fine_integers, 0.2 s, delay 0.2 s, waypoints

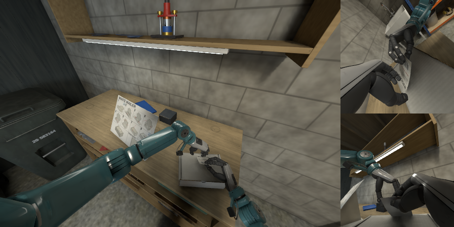R 440 -104 137, 46 84 -29, 72 -16 68, 0, tips 16 41 123, 21 50 125, 4 55 124. L 498 -57 122, 16 3 -99, -13 99 0, 37, tips 15 -21 125, 21 -73 125, 4 -73 126. Base. Head 12 37. Camera 114 17 674, 78 16 -61, 20 -98 0
43988,-10438,13728,-14451,-19165,-17590,0,1573,4129,12337,2066,5014,12522,441,5480,12424,49761,-5714,12223,-1951,29682,227,3708,1505,-2091,12455,2137,-7283,12527,443,-7317,12569,0,0,0,2007,6502

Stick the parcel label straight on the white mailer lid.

42734,-10618,11078,-14448,-19165,-17580,0,2070,5594,11787,1941,3511,11782,472,5004,12200,50119,-9631,9049,-1978,29676,167,3699,1518,-2062,12460,2136,-7225,12526,442,-7312,12573,30,55,4,1996,6524
